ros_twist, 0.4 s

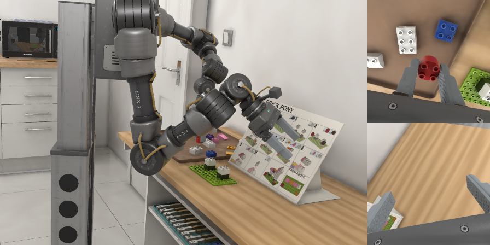R 502 -346 252, 75 -22 -63, -42 -89 -19, 110. L 341 273 83, 1 0 -100, 47 -88 0, 30. Base. Camera 112 -1443 566, 9 97 -24, 99 -7 7

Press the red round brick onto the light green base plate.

right_twist: {linear: {x: 0.000, y: 0.000, z: 0.000}, angular: {x: 0.00, y: 0.00, z: 0.00}}
right_gripper: {position: 0.110}
left_twist: {linear: {x: -0.045, y: -0.220, z: 0.004}, angular: {x: -0.01, y: 0.01, z: -0.16}}
left_gripper: {position: 0.020}
cmd_vel: {linear: {x: 0.000, y: 0.000}, angular: {z: 0.000}}
